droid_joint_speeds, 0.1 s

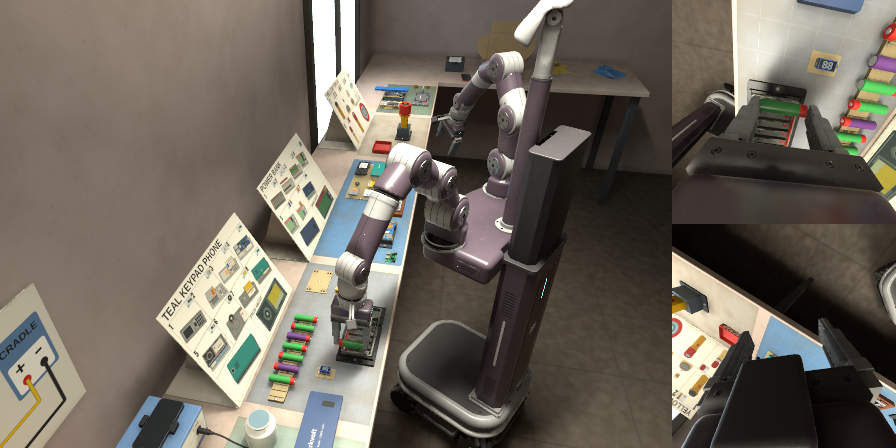R joints 29 -1 25 115 0 17 88, 400 -375 946, 36 -20 -91, -82 41 -41, 94. L joints 91 33 9 96 -1 39 -151, 48 623 867, -1 5 -100, 88 48 1, 64. Torso joints 617. Base. Camera -509 1263 1795, 57 -60 -56, -74 -67 -2

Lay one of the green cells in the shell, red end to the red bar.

[0.00, 0.00, 0.00, 0.00, 0.00, 0.00, 0.00, 0.00, 0.05, -0.01, 0.02, 0.04, 0.07, 0.04, -0.10, 0.43, 0.000, 0.000, 0.000, 0.00]
